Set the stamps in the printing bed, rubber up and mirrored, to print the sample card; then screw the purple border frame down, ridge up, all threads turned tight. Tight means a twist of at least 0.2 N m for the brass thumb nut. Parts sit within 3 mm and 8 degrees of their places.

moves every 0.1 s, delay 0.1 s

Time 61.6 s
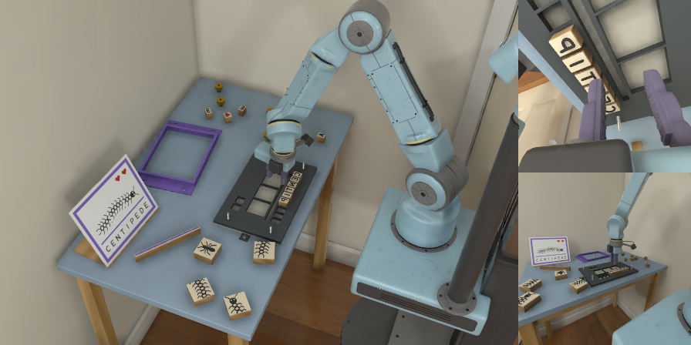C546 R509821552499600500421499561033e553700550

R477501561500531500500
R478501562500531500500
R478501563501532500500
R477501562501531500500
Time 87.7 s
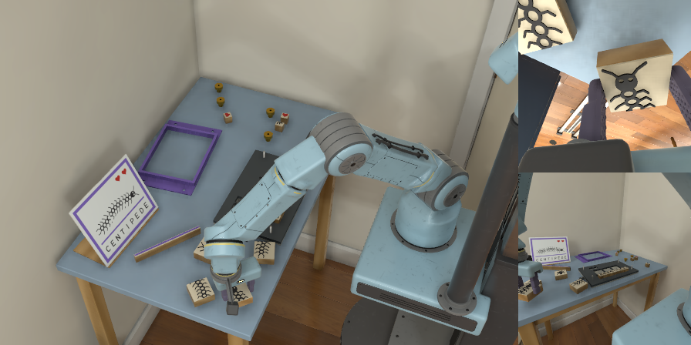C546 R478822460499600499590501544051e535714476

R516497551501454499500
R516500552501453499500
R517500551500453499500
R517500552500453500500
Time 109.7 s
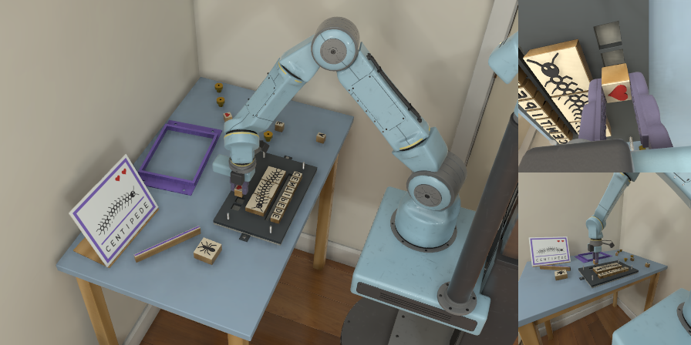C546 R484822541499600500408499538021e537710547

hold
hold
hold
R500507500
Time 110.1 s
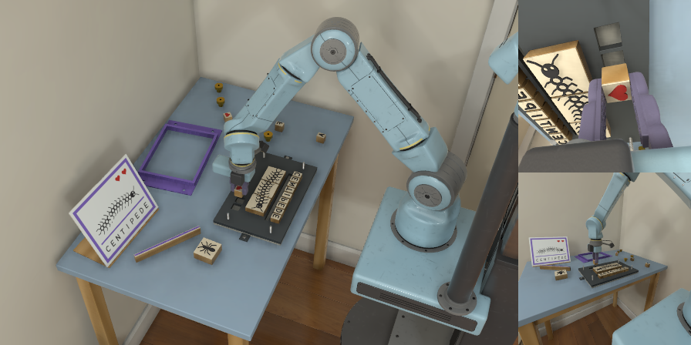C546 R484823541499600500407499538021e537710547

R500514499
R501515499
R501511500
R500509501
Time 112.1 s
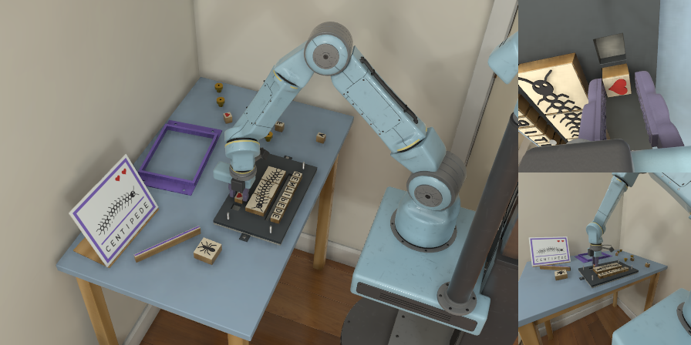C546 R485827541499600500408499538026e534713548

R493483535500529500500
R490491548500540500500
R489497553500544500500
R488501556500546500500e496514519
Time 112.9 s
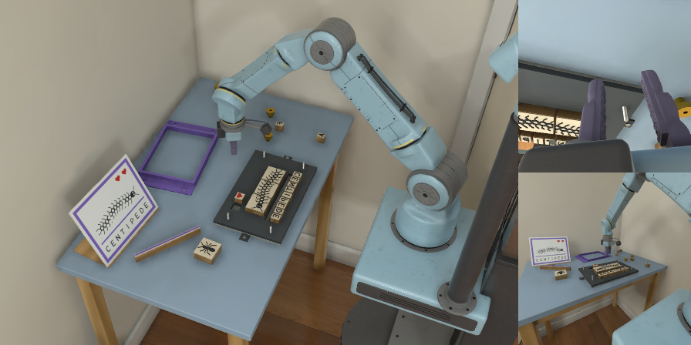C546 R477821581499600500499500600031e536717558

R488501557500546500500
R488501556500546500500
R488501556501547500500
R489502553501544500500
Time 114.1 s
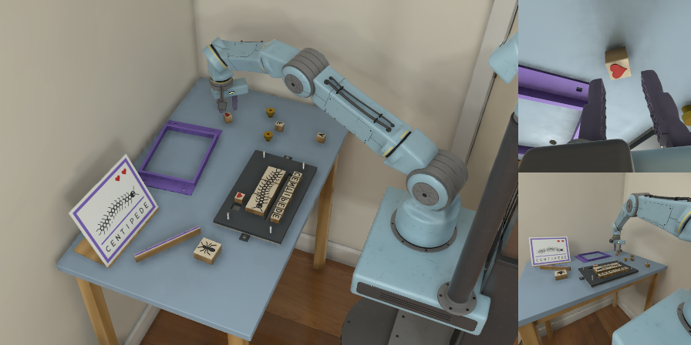C546 R467824626500600499596501529031e525749574

R502515499501493500500
R502517499500495500500
R502514501500498500469
R501509501
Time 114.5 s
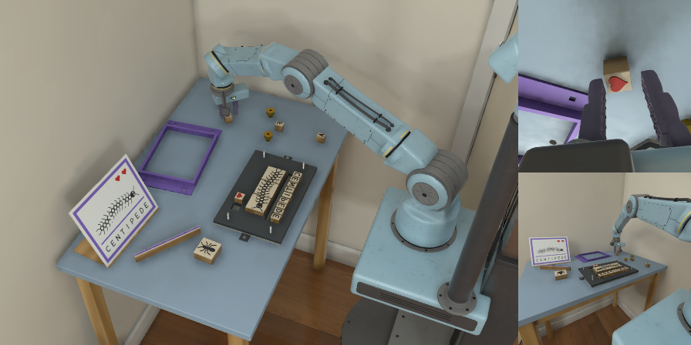C546 R468830626500600500594500535031e525750574

hold
hold
hold
hold
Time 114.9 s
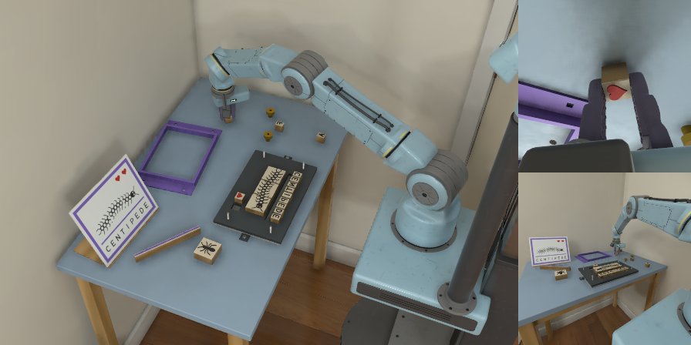C546 R468831626500600500594500535021e525751574

R500498500
R500488500
R500476497500501500500
R501469484500504500500
R503470468500508500500
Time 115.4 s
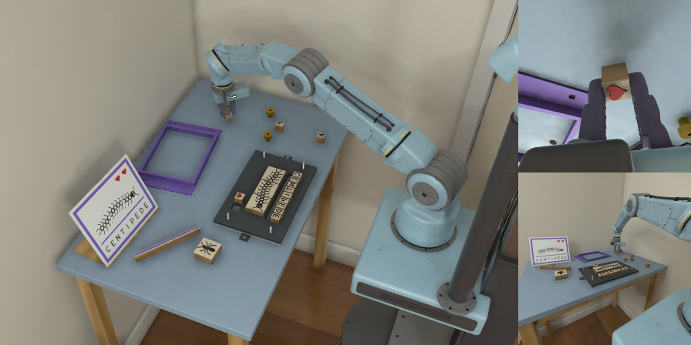C546 R468826625499600500594501535021e525748573

R505481452500512500500
R506492442499514500500
R507499437499515500500
R507500438500515500500
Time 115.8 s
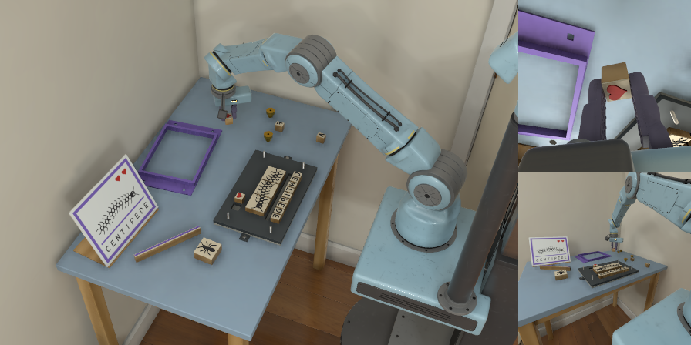C546 R470818606499600500598501519021e526730560

R506500437500515499500
R506500437500515499500
R506499438500514500500
R506499438500515500500
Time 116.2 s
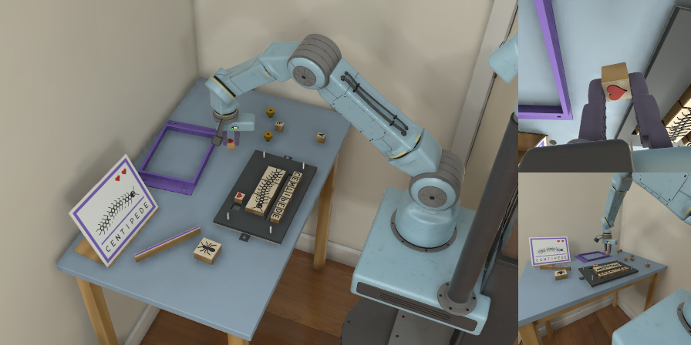C546 R473818580499600500600501497021e526718542

R506500439500515500500
R506500439500514500500
R506500442500513500500
R505503449499512500500
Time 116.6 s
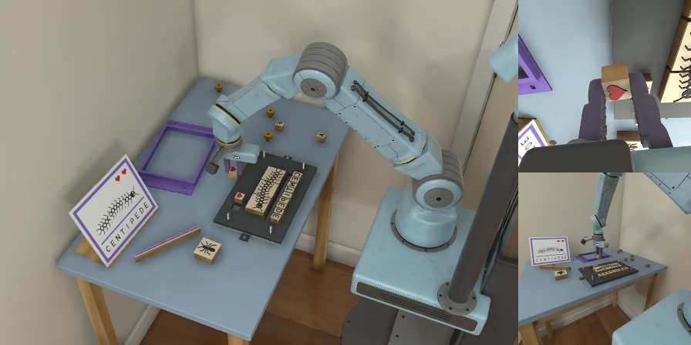C546 R475818552499600500597501475021e528711524

R503510465499509500500
R501515483500504500500
R501511494
hold
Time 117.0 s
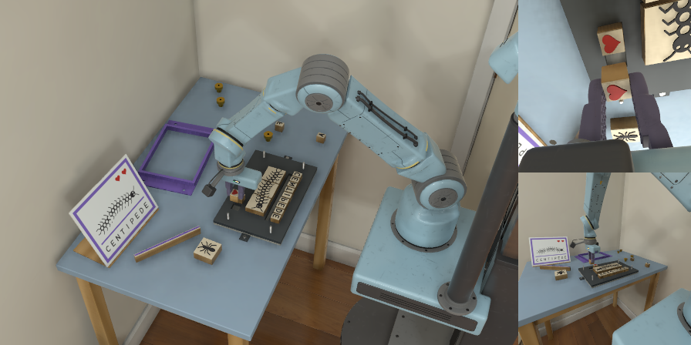C546 R477822537499600500593501462021e528711513

R500500500
hold
hold
hold
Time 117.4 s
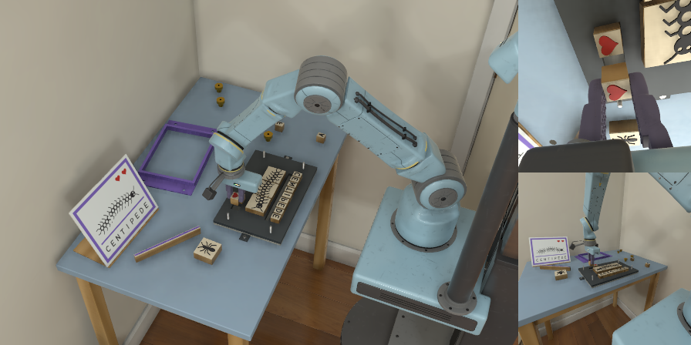C546 R477823536499600500593501463021e527712513

R500507500
R500514500500501500500
R500515501
R500511501
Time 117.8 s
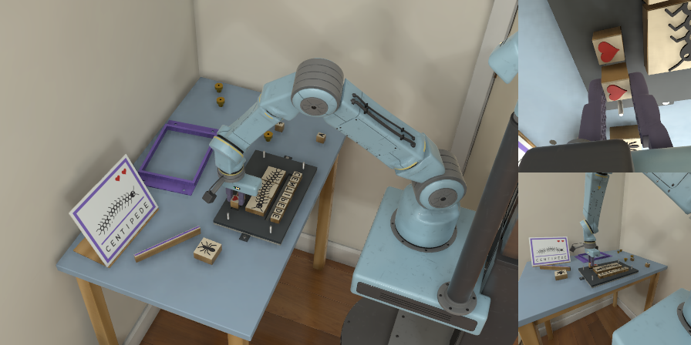C546 R477827536499600500592501462021e526713514

R500509500
R500508500
R501505500
R500502500
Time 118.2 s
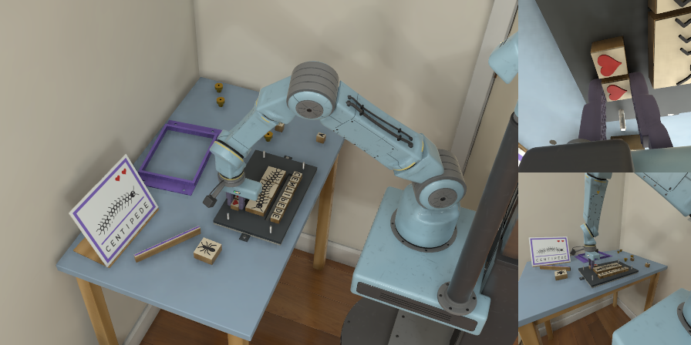C546 R477830536499600500592501462021e523716514

hold
hold
R500502500500500500510
R500502500500500500505
hold
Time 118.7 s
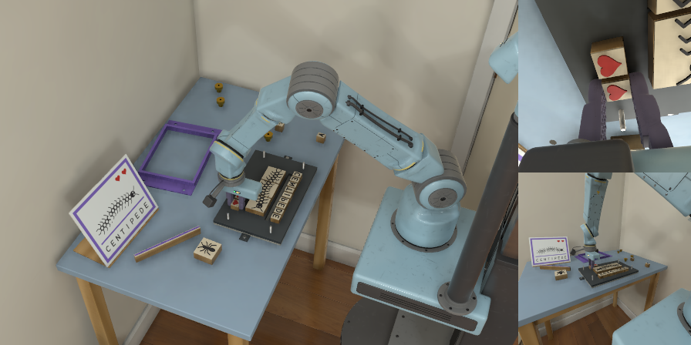C546 R477830536499600500592501462024e523716514

hold
R500494500
R499483500
R496477497500491500492
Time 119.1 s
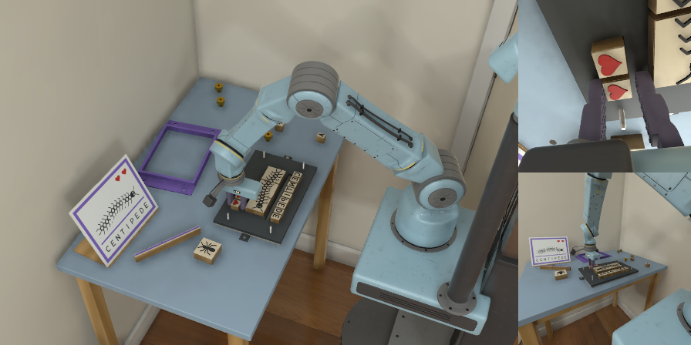C546 R477829537499600500592501462026e524716514

R491478492500477500500
R488486488500465500500
R485494485500458500500
R484500484500455500500
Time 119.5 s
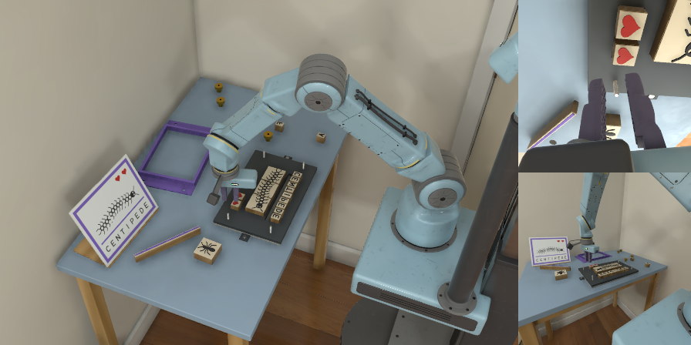C546 R473821533499600500600501500018e527711515

R484501484500454500500
R485501484500454500500
R484501484500453500500
R484501484500453500500
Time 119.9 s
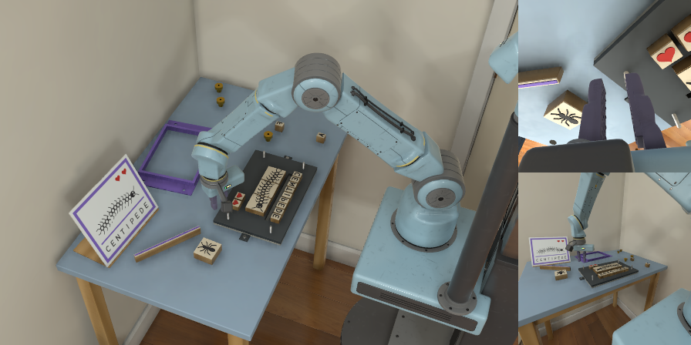C546 R466821526499600499577501564018e525714518

R484501483500454500500
R485501483500454500500
R484501483500453500500
R484501484500454500500
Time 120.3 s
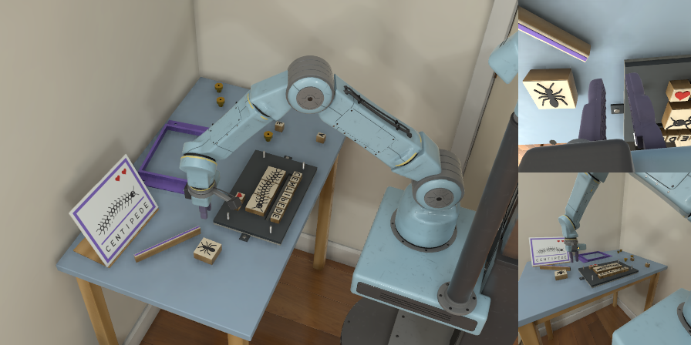C546 R459822518500600499517501598018e522717522

R485502484500454500500
R487506486500460501500
R491511491500473501500
R495511494500485500500
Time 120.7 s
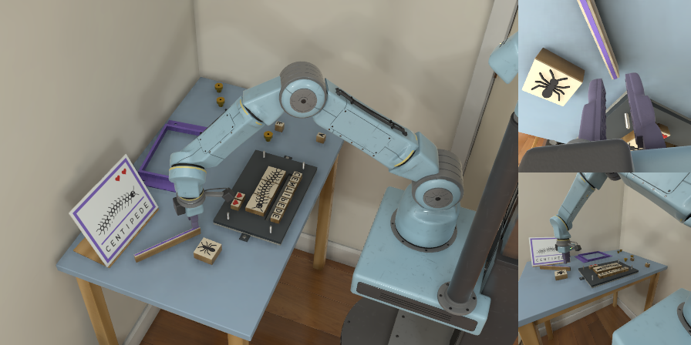C546 R453823512499600500457500590018e518723524

R498506497500494500500
hold
R500500500500500500500
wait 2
R490501495
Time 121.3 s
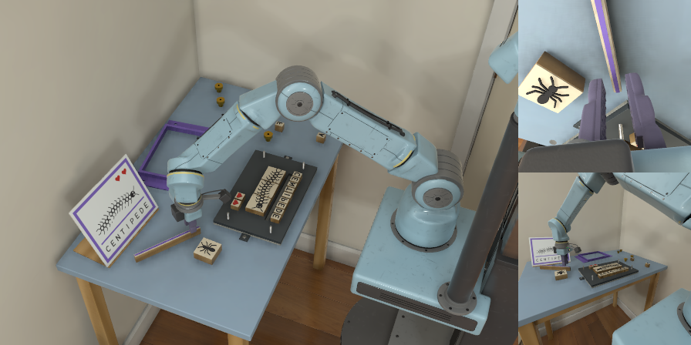C546 R452825511499600500449500586018e517726524

R479503489
R472505484
R471505483
R477508487
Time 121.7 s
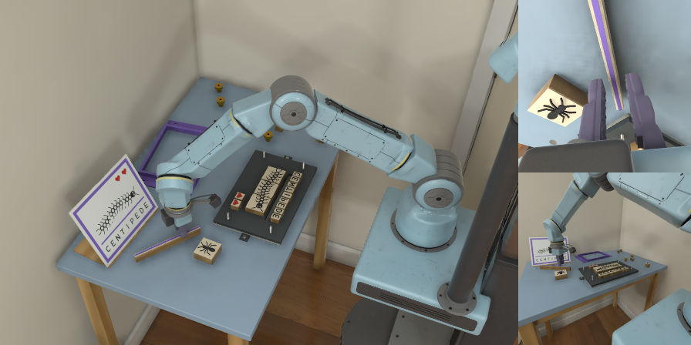C546 R445826507499600500449500586018e512732521

R485510494500500500482
R493507498
hold
R500500500
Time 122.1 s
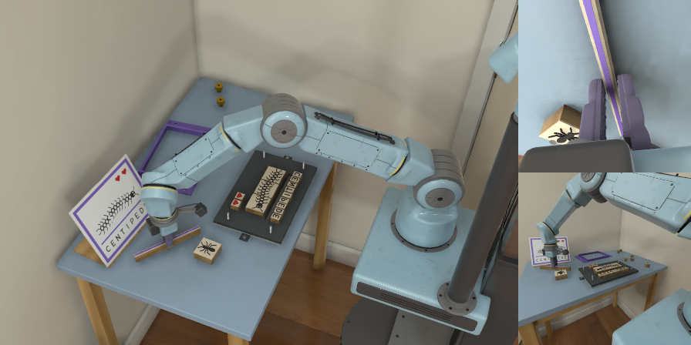C546 R438830504500600500449500586009e508740518

hold
hold
R500498500
R500487500
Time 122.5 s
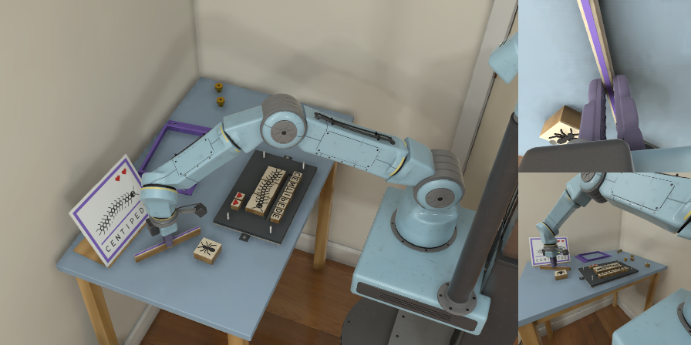C546 R438830504500600500449500586008e508740518

R502474502500499501500
R516468510500495501500
R533472519500492500500e525460521
R546482527500489499500
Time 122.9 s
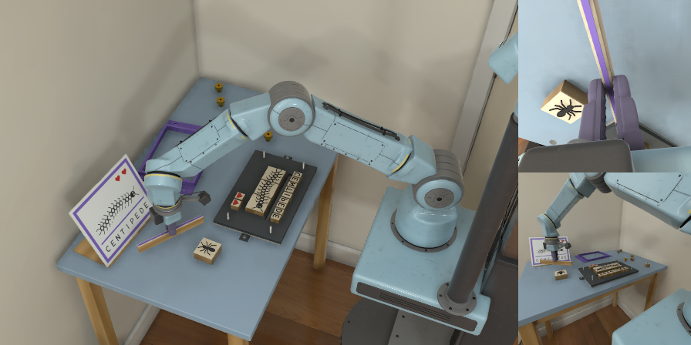C546 R442819506498600500445499583008e512732520

R554493531500486499500
R557499532500485499500
R558500533500486499500
R557500533499486500500
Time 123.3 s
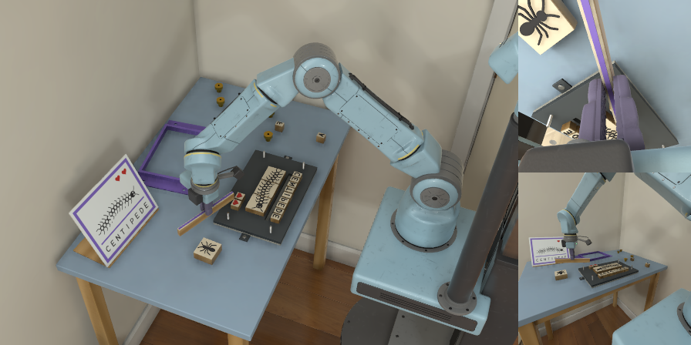C546 R465816520499600500429499570008e526715531

R556500532499485500500
R558499533500485499500
R558499533500485499500
R554500531500486500500
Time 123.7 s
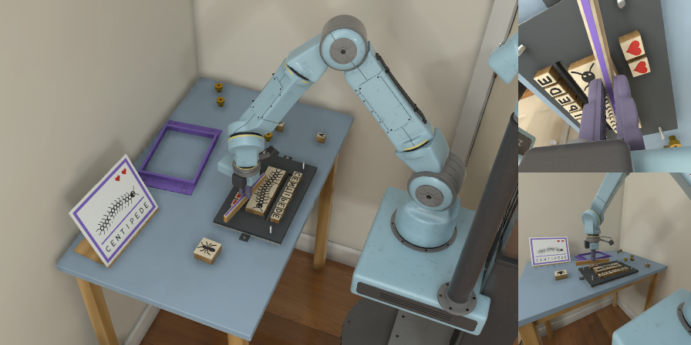C546 R490816534499600500415499553008e541704541

R549503528500488500500
R535509519500491500500
R518513510500495500500
R507510504500498499500
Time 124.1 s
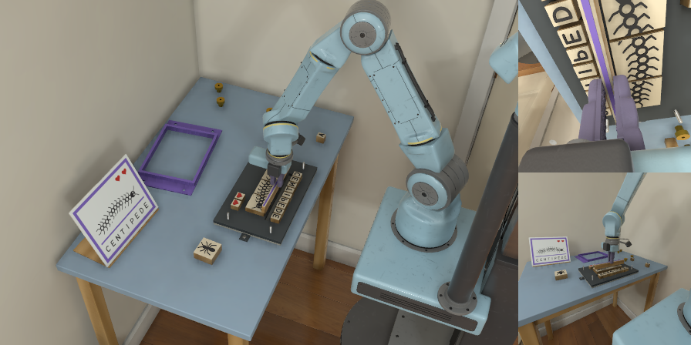C546 R508819544499600500408499539008e553699547

hold
hold
hold
R500508500
R500515500
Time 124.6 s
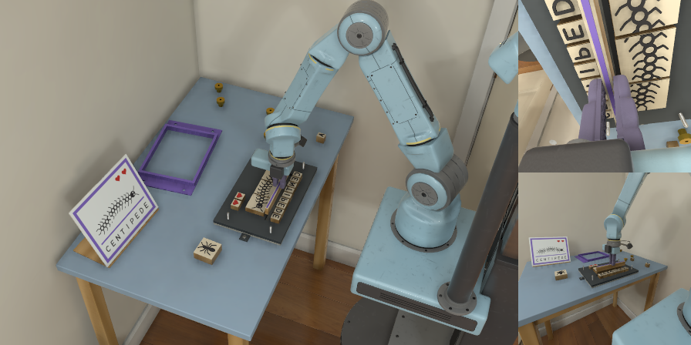C546 R509821545499600500407499538008e552700548

R500515500
R501510500
R500505500
R500502500
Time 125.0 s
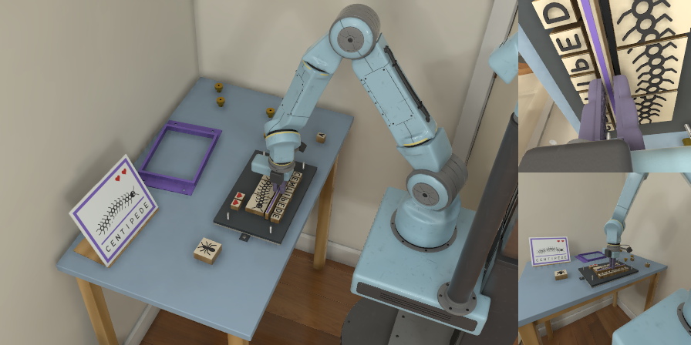C546 R509826545499600500407499538008e547703549

hold
R500500500
R500500500501500500510
R500500500501500500505
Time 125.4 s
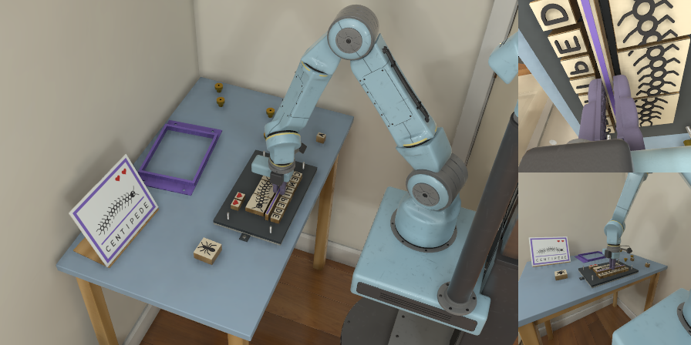C546 R509827545499600500407499538008e547703549

R500500500500500500500
hold
R499498500500500500504
R499489501500501500500
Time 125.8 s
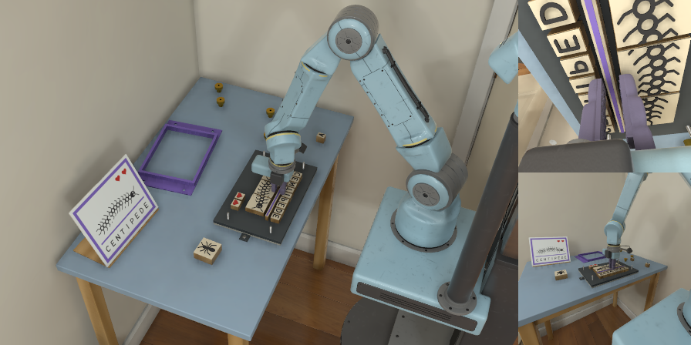C546 R509827545499600500408499538013e547703549

R497482505500504500500
R485485519500513501500
R470494534500523502500
R463500544500529502500
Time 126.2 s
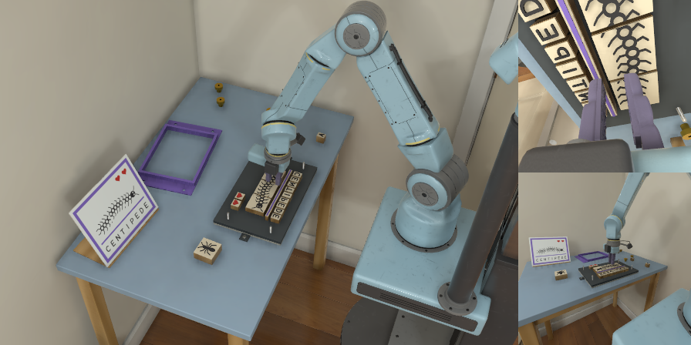C546 R504821550498600500414498550017e550701550

R461501546500531503500
R459501548500532503500
R460501547499531503500
R460501547499531503500
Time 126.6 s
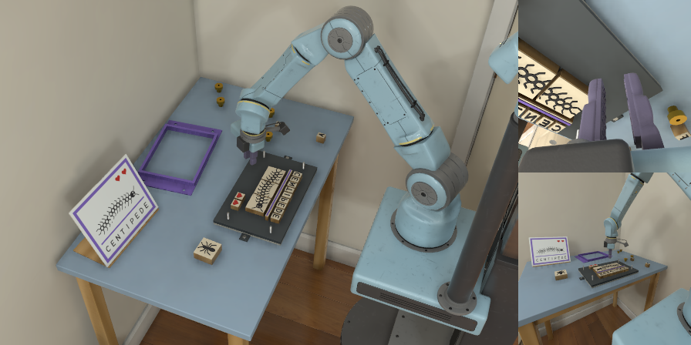C546 R488821571495600501445496584017e545709557

R459502548499532503500
R459502547499532503500
R459501546499532504500
R461501544499530504500
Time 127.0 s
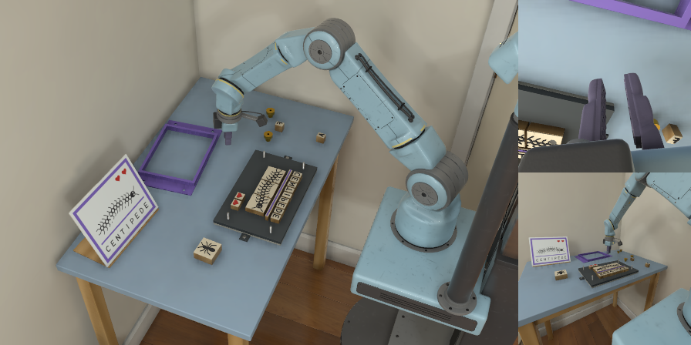C546 R470822591491600502491497600017e536721563

R466503539499526503500
R475508529499519502500
R486512516499511502500
R494508507500505501500
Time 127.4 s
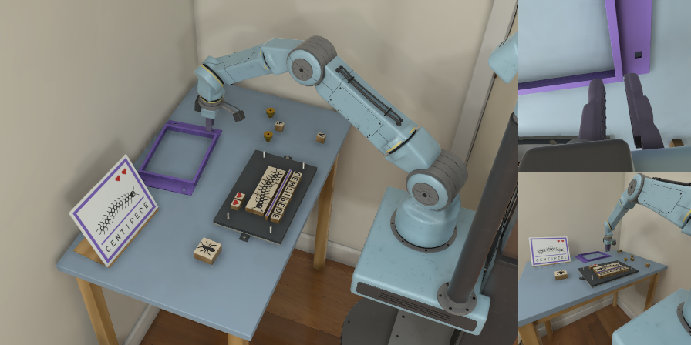C546 R457824606488599503524500597017e528736568

hold
hold
R500500500
R498501501
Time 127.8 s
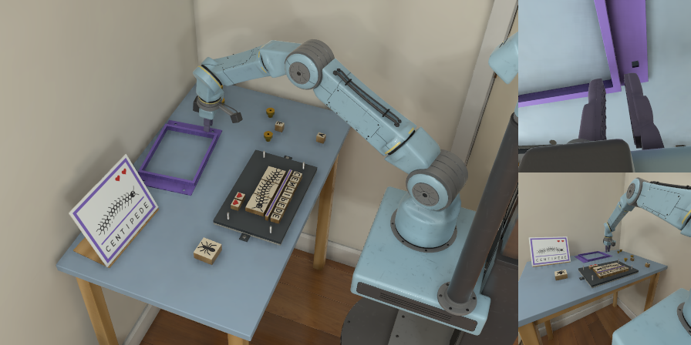C546 R457825607488599503527500596017e526739568

R488504504
R478507507
R472510508
R472510508
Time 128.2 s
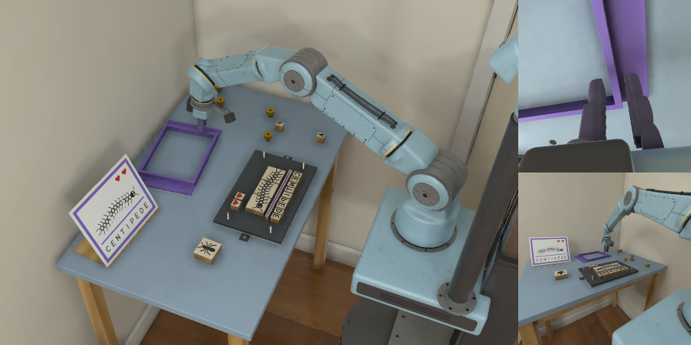C546 R450827609488599503527500596017e523745569

R480512507
R491516505
R498512502
hold
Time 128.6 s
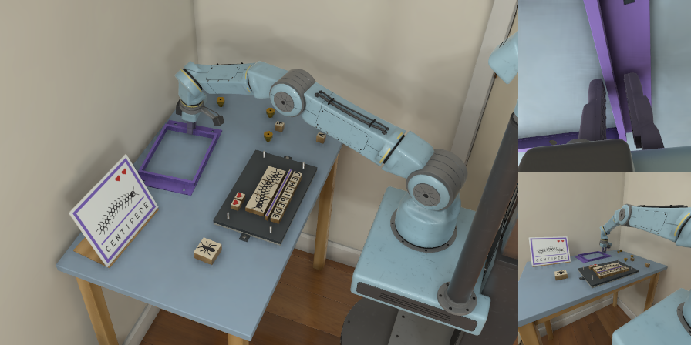C546 R444833611488599503527500596017e518761569

hold
R500500500500500500483
hold
hold
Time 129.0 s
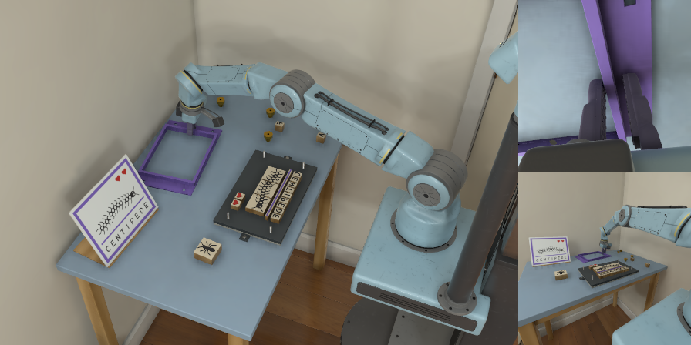C546 R443833611488599503527500596013e517762569

hold
hold
hold
R500499500
R500491500
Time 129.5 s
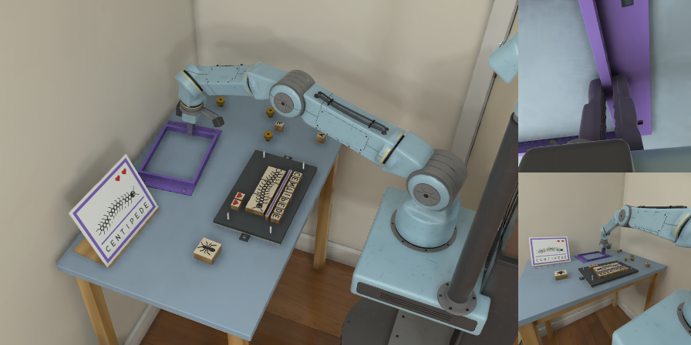C546 R443833611488599503527500596007e517762569

R500480500
R500470500
R500466500
R507472496
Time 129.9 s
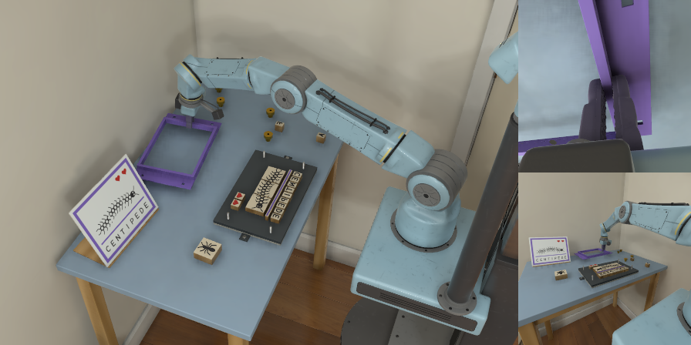C546 R443824612488599504527500596007e518758569

R517483490499501500500
R524489486499502500500
R529493483
R533497480499502500500
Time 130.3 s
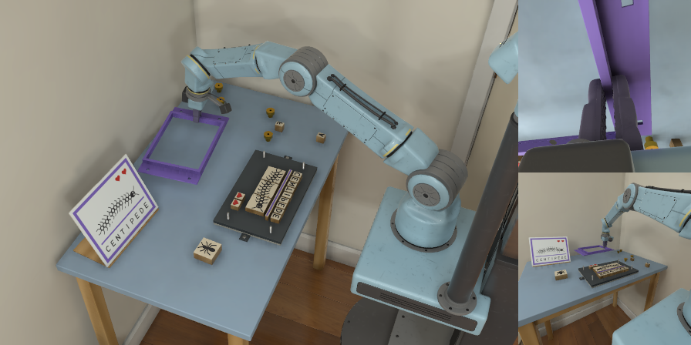C546 R451817607488599504528500596007e523743567

R537499478
R539499476500502500500e525461493
R542499474500502500500e526463491
R544499473499502500500
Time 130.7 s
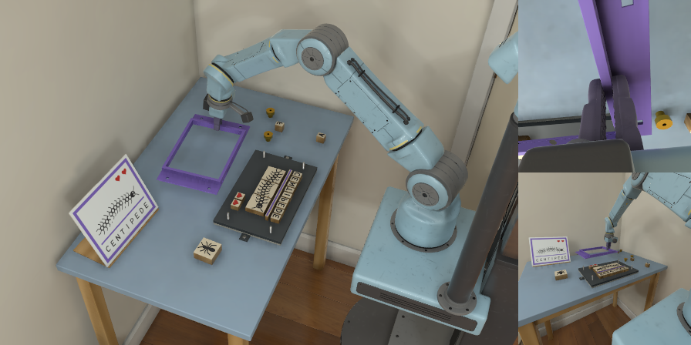C546 R467817597487599505531499595007e533725563

R543499474499502500500
R542499474499502500500
R543500473499502499500
R543500474499502499500
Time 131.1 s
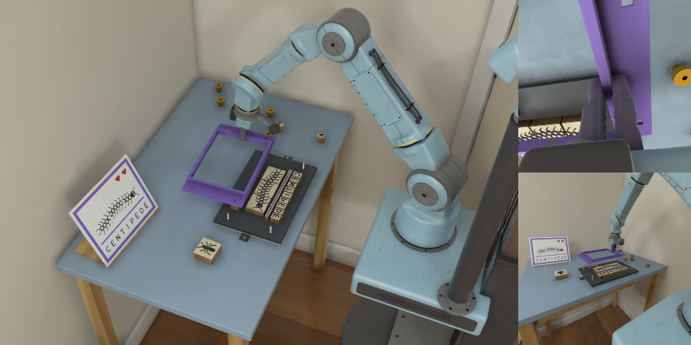C546 R486817586487599505534500594007e543711557

R543499474499502500500
R542499475499502500500
R537502477499502500500
R526506483
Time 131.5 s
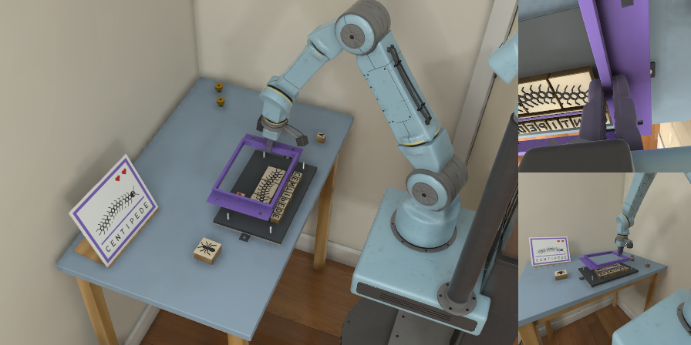C546 R504817575488599505537500593007e552701551

R514507491
R506504496
hold
hold
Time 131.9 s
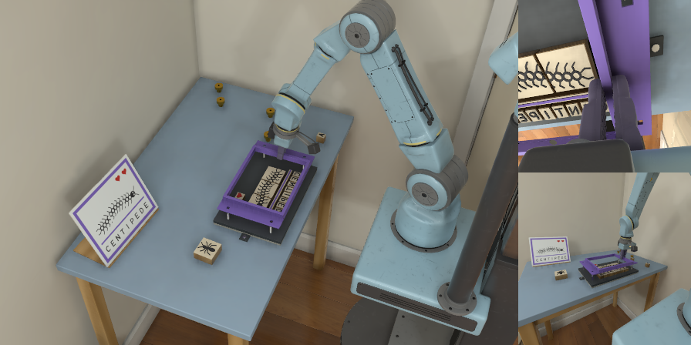C546 R510819571488599505538500593007e554699549

hold
R499506500
R499511500499500499500
R500512500
R500509500
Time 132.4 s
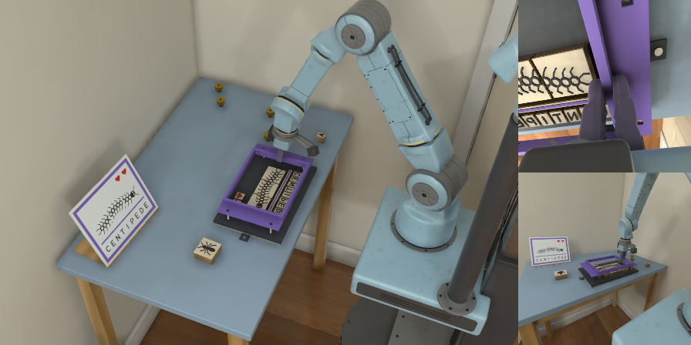C546 R509822571489599504538501593007e552701550

R500508500
R500507500
hold
R500501500
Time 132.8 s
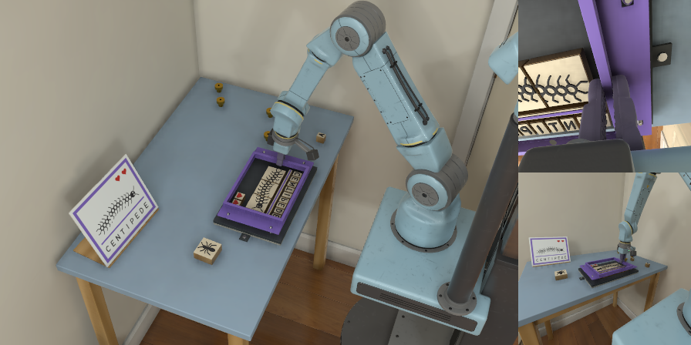C546 R509826571489599504538501593007e549703552

hold
hold
R500504500
R500508500
R500510500
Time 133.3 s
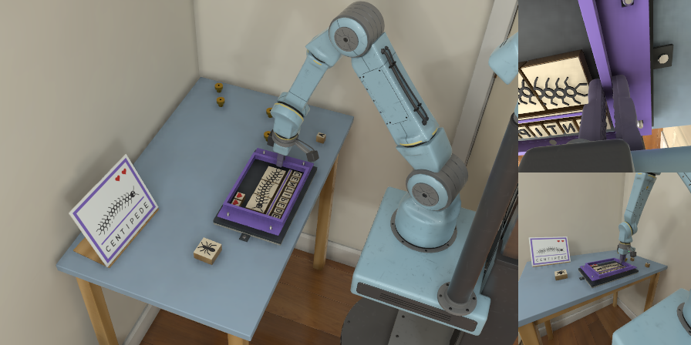C546 R509827571489599504538501593007e549704552

R500508499
R500505499
hold
R501501500500500500500
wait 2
R500501500500500500514
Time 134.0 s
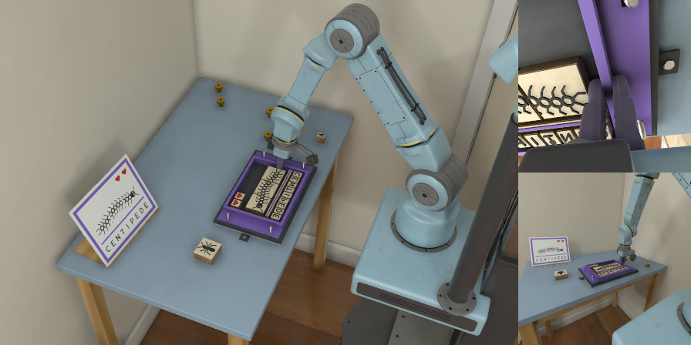C546 R509830571489599504538501593007e547706554

hold
hold
hold
hold
